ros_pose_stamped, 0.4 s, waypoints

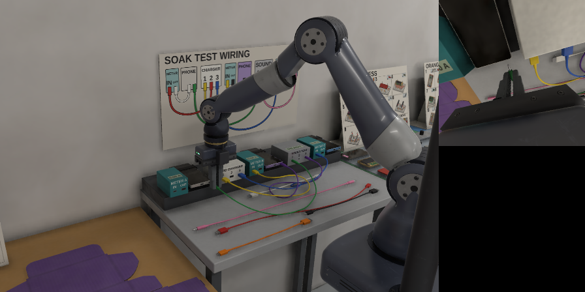R 528 218 68, 0 0 -100, -1 -100 0, 8. Base. Camera -379 798 591, 78 -51 -35, -54 -84 1
pose: {position: {x: 0.5277, y: 0.2175, z: 0.0681}, orientation: {x: 1.000, y: -0.004, z: 0.002, w: 0.002}}
gripper: {position: 0.0077}
base: {forward: 0.0000, left: 0.0000, turn_left: 0.000}

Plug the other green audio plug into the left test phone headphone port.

pose: {position: {x: 0.5371, y: 0.2173, z: 0.0685}, orientation: {x: 1.000, y: -0.003, z: 0.002, w: 0.002}}
gripper: {position: 0.0000}
base: {forward: 0.0002, left: 0.0000, turn_left: 0.000}
